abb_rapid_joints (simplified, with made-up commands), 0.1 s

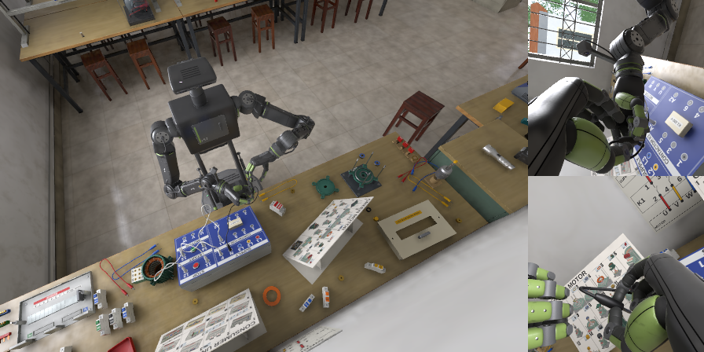R joints 22 16 -39 124 8 -43 101, 470 63 1055, 26 96 -13, 96 -25 10, 0, tips 17 36 106, 20 56 108, 6 45 63, -10 43 56, -22 42 51. L joints 60 48 -36 115 109 -69 -70, 429 92 1102, 47 -44 -76, 46 86 -21, 26, tips 15 -26 125, 21 -67 125, 4 -67 126, -12 -68 122, -27 -69 109. Torso joints 413. Base. Camera 942 -69 2018, -48 18 -86, 43 90 -4
T_ROB_R: MoveAbsJ [22.2,15.9,-38.5,123.8,7.9,-43.2,100.8], v10, fine, tool0;
T_ROB_R: g_MoveTo 0.0;
T_ROB_R: Set_thumb [17.1,36.3,105.9];
T_ROB_R: Set_index [19.6,56.4,107.6];
T_ROB_R: Set_middle [6.5,44.7,63.2];
T_ROB_R: Set_ring [-10.0,42.9,55.8];
T_ROB_R: Set_little [-21.9,42.1,50.5];
T_ROB_L: MoveAbsJ [59.9,48.4,-36.5,114.7,109.4,-69.2,-69.6], v10, fine, tool0;
T_ROB_L: g_MoveTo 25.8;
T_ROB_L: Set_thumb [15.5,-26.3,124.6];
T_ROB_L: Set_index [21.2,-67.1,125.0];
T_ROB_L: Set_middle [4.2,-67.1,125.5];
T_ROB_L: Set_ring [-12.4,-67.6,121.8];
T_ROB_L: Set_little [-27.4,-69.1,108.9];
Set_torso [412.9];
Set_base [0.0,0.0,0.0];

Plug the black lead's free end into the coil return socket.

T_ROB_R: MoveAbsJ [21.3,15.1,-38.4,122.9,6.7,-41.0,100.6], v60, fine, tool0;
T_ROB_R: Set_thumb [19.1,47.0,100.2];
T_ROB_R: Set_index [20.8,46.6,101.9];
T_ROB_R: Set_middle [6.5,44.2,63.6];
T_ROB_R: Set_ring [-10.1,43.2,55.7];
T_ROB_R: Set_little [-21.4,41.7,50.8];
T_ROB_L: MoveAbsJ [60.0,48.3,-36.3,114.2,110.0,-69.6,-69.5], v50, fine, tool0;
T_ROB_L: g_MoveTo 26.0;
T_ROB_L: Set_thumb [15.3,-25.8,124.5];
T_ROB_L: Set_index [21.2,-67.0,125.0];
T_ROB_L: Set_middle [4.2,-67.8,125.4];
T_ROB_L: Set_little [-27.9,-68.7,109.6];
Set_base [0.0,0.1,0.0];
